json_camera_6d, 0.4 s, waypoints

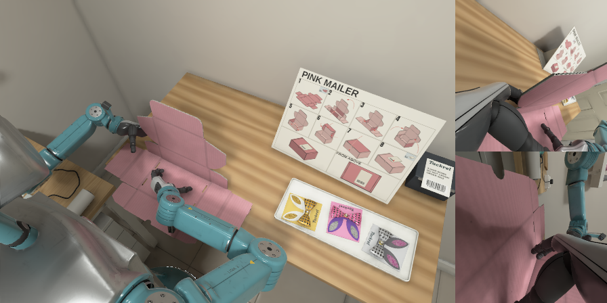R -185 103 974, 35 -14 93, -88 -40 27, 96, tips 15 -14 122, 22 106 124, 4 107 125. L -262 -14 949, 54 71 -45, -75 15 -65, 96, tips 16 13 123, 22 -99 126, 4 -107 125. Base. Camera 873, -6 -55 -83
{"right": {"position": [-0.185, 0.103, 0.974], "rotation": [-0.334, 0.907, 0.257, -0.877, -0.399, 0.268], "gripper": 0.096, "thumb": [0.015, -0.014, 0.122], "index": [0.022, 0.106, 0.124], "middle": [0.004, 0.107, 0.125]}, "left": {"position": [-0.262, -0.014, 0.949], "rotation": [0.395, -0.683, -0.614, -0.746, 0.151, -0.649], "gripper": 0.096, "thumb": [0.016, 0.013, 0.123], "index": [0.022, -0.099, 0.126], "middle": [0.004, -0.107, 0.125]}, "base": [0.000, 0.000, 0.000]}

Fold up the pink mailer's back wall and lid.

{"right": {"position": [-0.183, 0.110, 0.982], "rotation": [-0.337, 0.910, 0.242, -0.875, -0.398, 0.275], "gripper": 0.090, "thumb": [0.026, -0.007, 0.124], "index": [0.025, 0.089, 0.128], "middle": [0.004, 0.106, 0.125]}, "left": {"position": [-0.280, 0.027, 0.944], "rotation": [0.305, -0.517, -0.800, -0.783, 0.342, -0.520], "gripper": 0.096, "thumb": [0.016, 0.013, 0.123], "index": [0.021, -0.092, 0.127], "middle": [0.004, -0.106, 0.125]}, "base": [0.000, 0.000, 0.000]}
